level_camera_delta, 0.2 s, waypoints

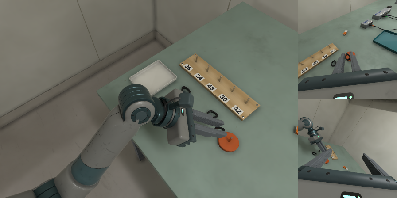R 249 329 -38, 14 7 99, 90 -43 -10, 128. L 162 534 225, 81 59 2, 3 0 -100, 21. Camera 619, -5 85 52, 100 5 0

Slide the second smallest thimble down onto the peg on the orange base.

R500500500500500500500 L537507491501502499481
